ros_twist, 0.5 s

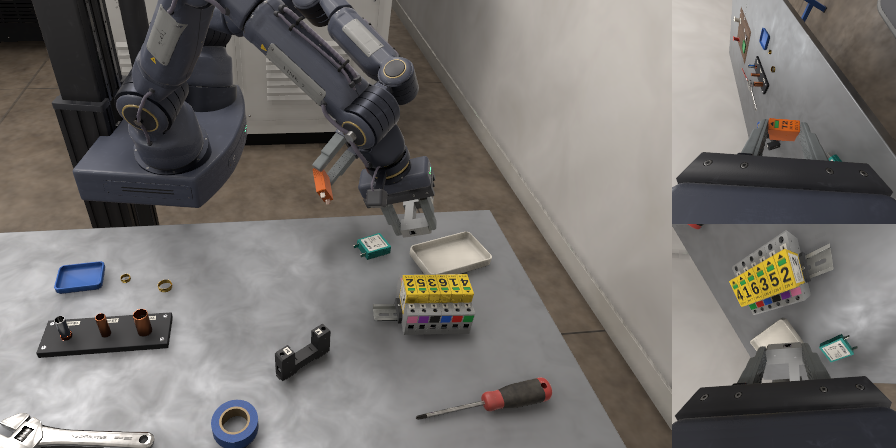R 564 -423 968, 42 7 -91, -90 14 -40, 49. L 405 -313 990, -56 -63 -54, 33 43 -84, 44. Camera 444 -1119 1525, -1 77 -63, 100 5 4

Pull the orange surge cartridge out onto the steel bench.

right_twist: {linear: {x: 0.026, y: 0.023, z: -0.037}, angular: {x: 0.09, y: 0.27, z: -0.60}}
right_gripper: {position: 0.039}
left_twist: {linear: {x: 0.001, y: -0.016, z: -0.064}, angular: {x: -0.12, y: -0.68, z: -0.26}}
left_gripper: {position: 0.034}
